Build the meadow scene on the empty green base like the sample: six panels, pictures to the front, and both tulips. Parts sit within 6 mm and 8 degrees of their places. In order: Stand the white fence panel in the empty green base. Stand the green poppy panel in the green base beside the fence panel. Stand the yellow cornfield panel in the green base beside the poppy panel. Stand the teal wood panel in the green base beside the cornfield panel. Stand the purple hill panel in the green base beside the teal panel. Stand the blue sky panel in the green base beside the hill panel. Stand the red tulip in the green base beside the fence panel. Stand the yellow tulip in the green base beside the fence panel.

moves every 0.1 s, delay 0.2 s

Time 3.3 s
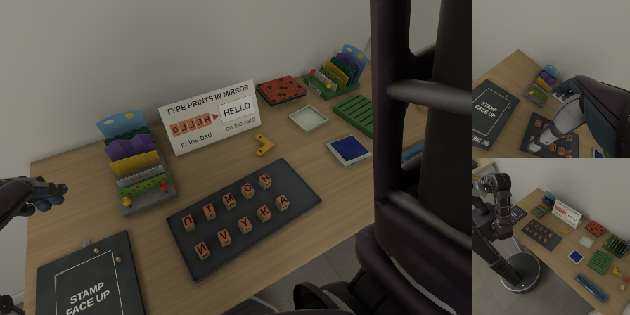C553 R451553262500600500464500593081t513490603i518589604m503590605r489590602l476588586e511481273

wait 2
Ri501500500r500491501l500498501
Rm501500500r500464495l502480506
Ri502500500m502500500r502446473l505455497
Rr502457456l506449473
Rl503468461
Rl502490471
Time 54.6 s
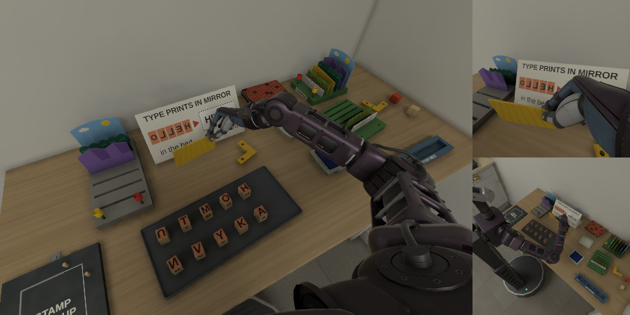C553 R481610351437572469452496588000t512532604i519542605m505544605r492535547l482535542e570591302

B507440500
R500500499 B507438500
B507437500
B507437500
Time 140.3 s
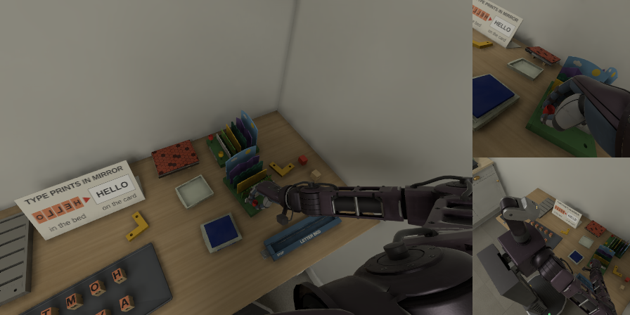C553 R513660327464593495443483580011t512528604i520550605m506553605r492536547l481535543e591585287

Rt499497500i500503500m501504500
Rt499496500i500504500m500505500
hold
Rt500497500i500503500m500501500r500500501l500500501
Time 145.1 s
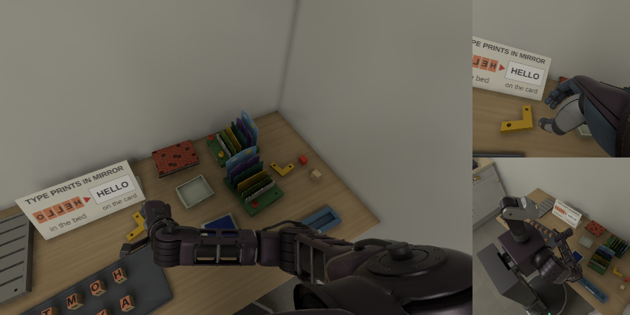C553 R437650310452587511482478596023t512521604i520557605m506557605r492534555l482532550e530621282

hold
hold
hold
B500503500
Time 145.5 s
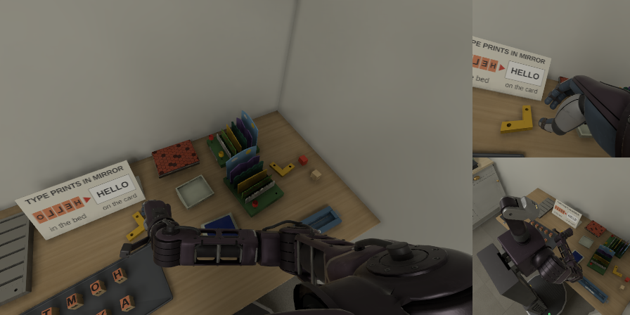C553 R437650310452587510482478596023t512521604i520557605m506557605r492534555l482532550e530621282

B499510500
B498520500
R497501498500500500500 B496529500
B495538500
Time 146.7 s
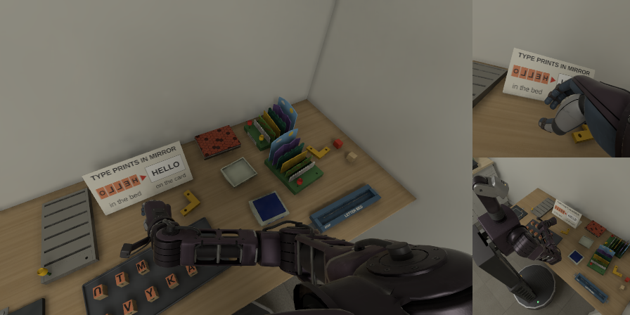C553 R436650309451587510482479596023t512521604i520557605m506557605r492534555l482532550e533621283

B492569500
B492566499
B493562499
B494557500
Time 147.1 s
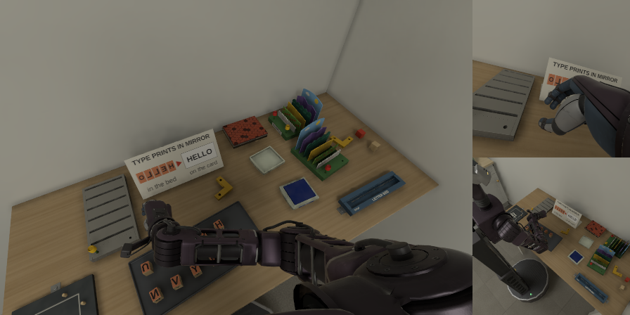C553 R437650310451587510482479596023t512521604i520557605m506557605r492534555l482532550e534621283

B494550500
B495544500
B496536500
R501499500 B497527500
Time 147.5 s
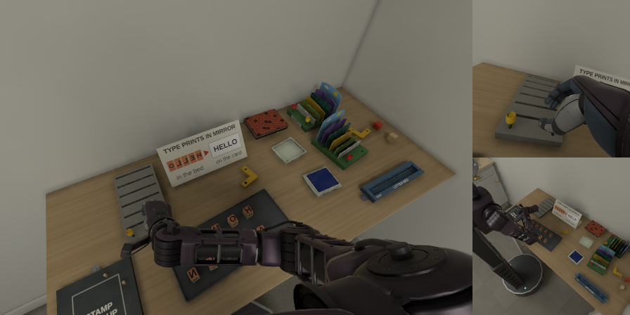C553 R437650310452587510482479596023t512521604i520557605m506557605r492534555l482532550e534621283

B497518500
B499508500
hold
hold
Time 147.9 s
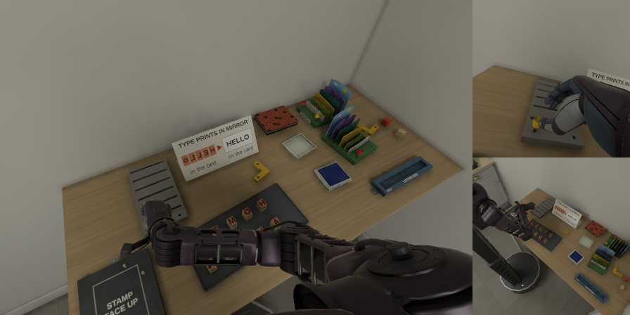C553 R437650310452587510482479596023t512521604i520557605m506557605r492534555l482532550e532621282

hold
hold
hold
R501500497500502501500
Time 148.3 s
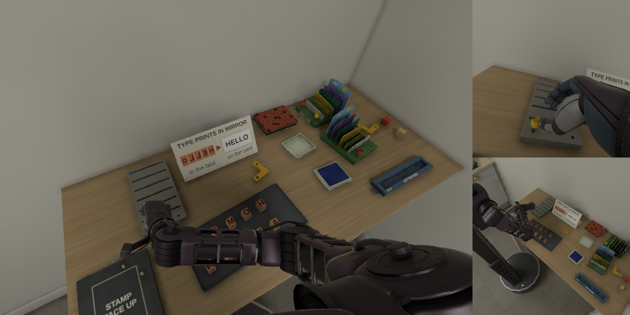C553 R437650309451587510482479596023t512521604i520557605m506557605r492534555l482532550e530621281

R504501495500505501500
R505502494500506502500
R503503495500506502500
R500504497500507502500
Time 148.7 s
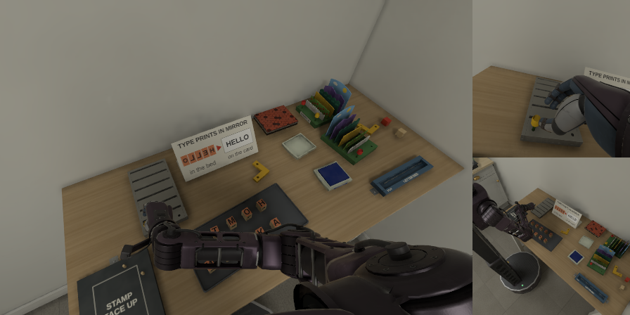C553 R438650308451586512486479597023t512521604i520557605m506557605r492534555l482532550e531621280

R499506497500508502500
R497507498500510503500
R496508499499511503500
R496508500499509503500
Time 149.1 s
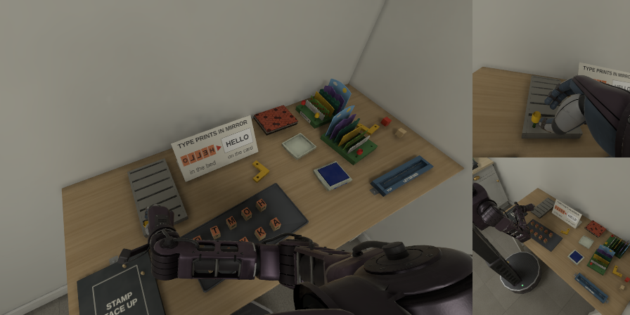C553 R438652308450585517496478598023t512521604i520557605m506557605r492534555l482532550e530623276

R496508500500507502500
R497506500
R498502500
hold
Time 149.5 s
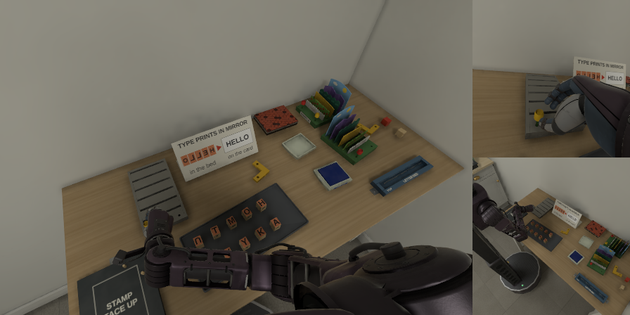C553 R437655308449583522508479597023t512521604i520557605m506557605r492534555l482532550e526624271

hold
hold
hold
R500500501
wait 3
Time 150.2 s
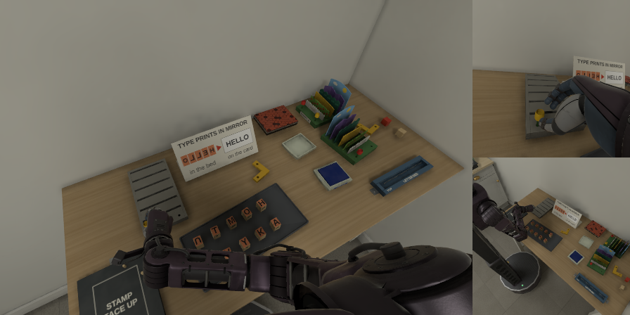C553 R437655308449583522509479597023t512521604i520557605m506557605r492534555l482532550e525624271

R497506501500501501500
R494511503
R492513503
R492512503
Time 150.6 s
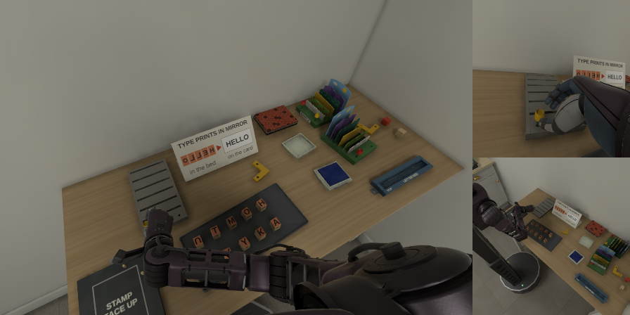C553 R436656309448583523510479597023t512521604i520557605m506557605r492534555l482532550e525624270

R493509502e494498503
R495507501
hold
R499501500
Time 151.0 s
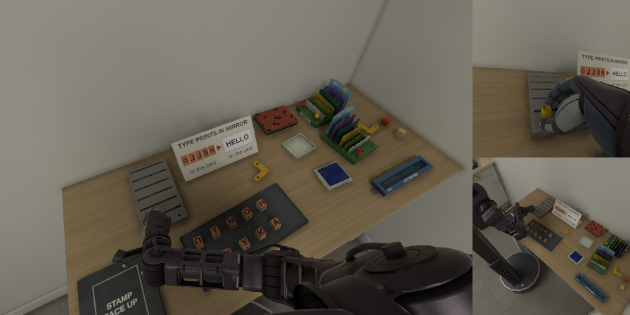C553 R434661310448583523510479597023t512521604i520557605m506557605r492534555l482532550e522624270

hold
Rt501505500i500496500m500495500
hold
Rt500505500m500495500
Rt500504500i500496500m500495500
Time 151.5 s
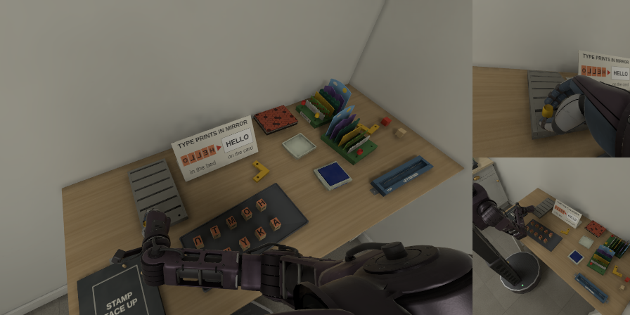C553 R433661310448582523510479597019t512524604i520555605m506555605r492534555l482532550e521624271

Rt500499500m499500500
Rt500501499i500499500m500499499
Rt500507498m500497498
Rt501513497i499498499m500494498r500500498l500501498
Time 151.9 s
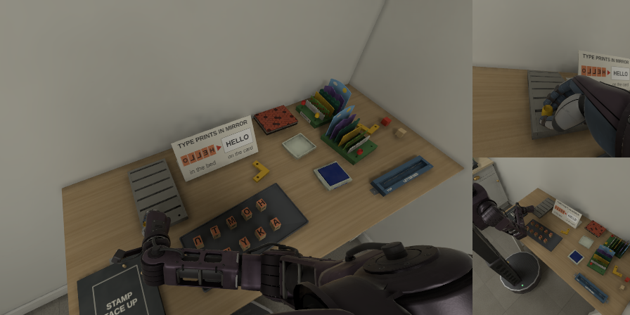C553 R433661310448582523510479597015t513524605i520552605m505552606r492534555l482532550e521624271

Rt501514496i499495498m499493498l501500498
Rr500500497l501500498
Rl501500498
Rm500493497r500500498
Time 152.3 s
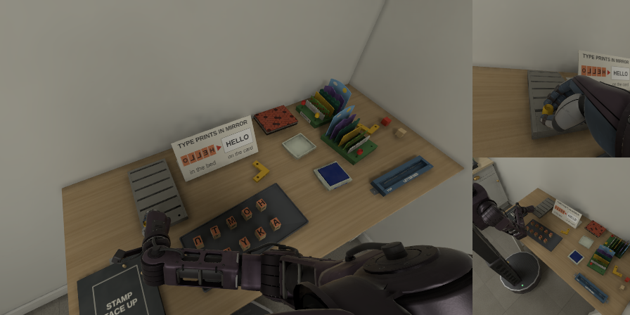C553 R433661310448583523510479597012t513527604i520552605m505551605r492534553l482533548e521624271

Rr500500498l500500498
hold
Rr500500498l500500498
hold
R499497500r500500498l500501498
R499493500
R499487500
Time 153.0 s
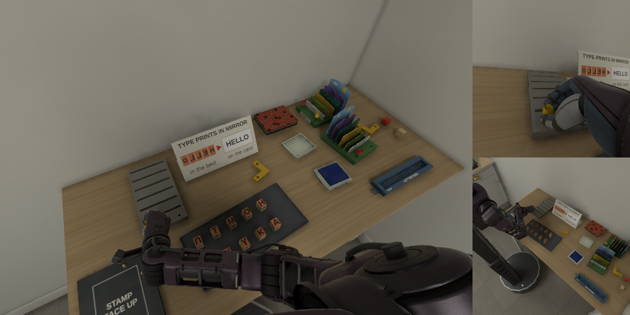C553 R433661310448583523510479597012t513527604i520552605m505551605r492534550l482533545e521624271

R501483500t500512496r499501499l500501499
R510482503
R522483507
R537485512500499500500e538499513
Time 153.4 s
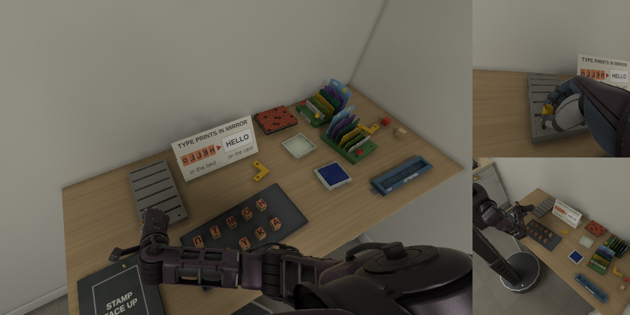C553 R433657310448583523510479597012t513527604i520552605m505551605r492534548l482534543e522624271

R548486515500498500500r500501499e549499509
R554488518500498500500e554497503
R557490519500498500500e557493503
R557490519500497500500e559486508
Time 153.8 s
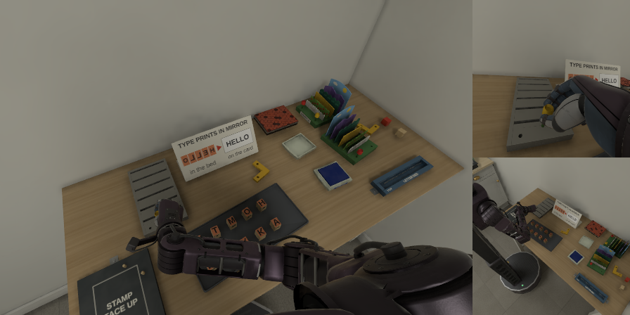C553 R446650314448583522509479597012t513527604i520552605m505551605r491535547l482535543e535624275

R556491519500497500500e559480511
R557492519500497500500e559474510
R557492519500497500500e558468509
R557492519500497500500e555463507
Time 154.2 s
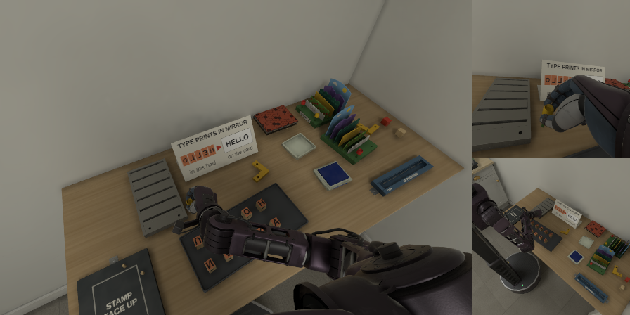C553 R468646322447582520505480598012t513527604i520552605m505551605r492535547l482535543e557619277

R556493519500497500500e552459505
R556493519500497500500e549456502
R556493519e544454500
R557493520501498500500e539452499
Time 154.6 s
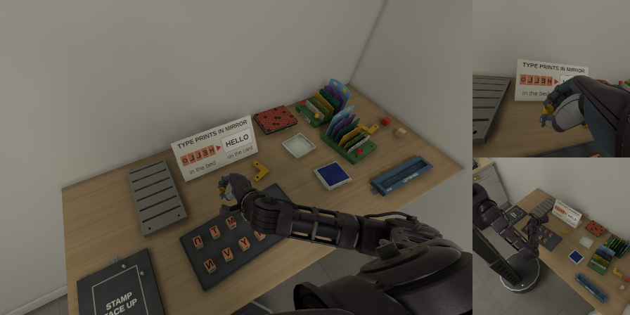C553 R491643330446582518501480598012t513527604i520552605m505551605r492535547l482535543e579605280

R555494519501498499500t499512497r500501500
R550495517500498499500
R543495514
R533496511
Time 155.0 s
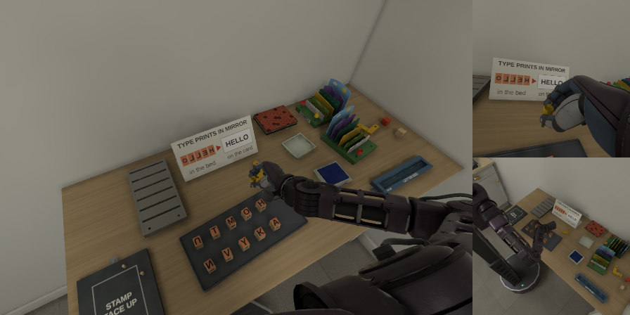C553 R510641336445582517498479598012t513527604i520552605m505551605r492535547l482535543e594587280

R522498507
R511499504
hold
hold
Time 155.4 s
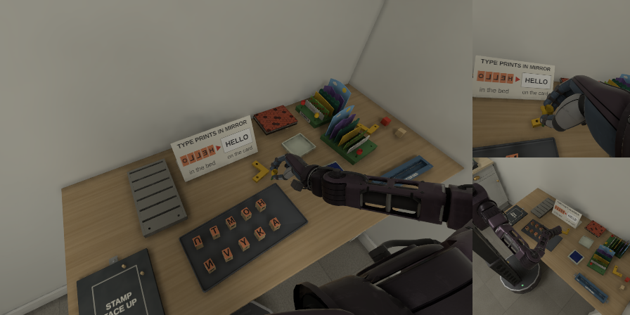C553 R527639342446583515497480598012t512527605i520552605m505551605r492536547l482535543e600576279

R499500500
hold
B500498500
B501494500
B501488500
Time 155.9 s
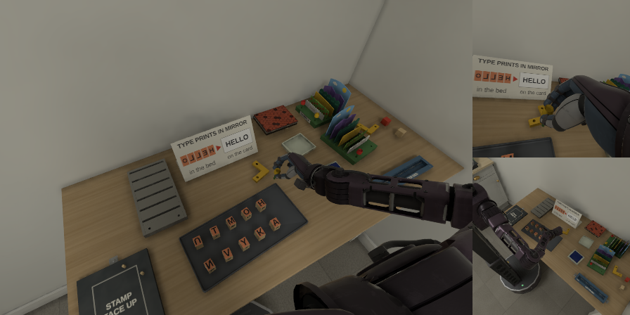C553 R529639342446583516497479598012t512527605i520552605m505551605r492536547l482535543e600576278

B502481500
B503474501
B504468501
B504463500
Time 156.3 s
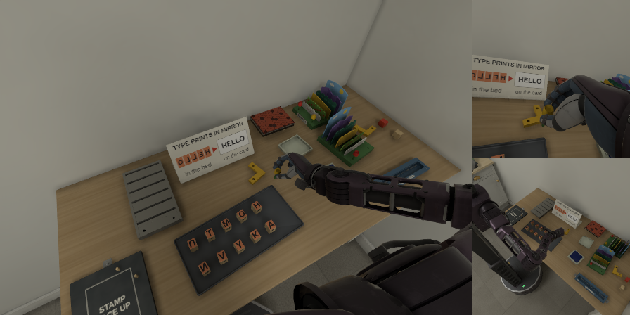C553 R529639343446583516497479598012t512527605i520552605m505551605r492536547l482535543e600576278

B504458500
B505453501
B506449501
B506446501
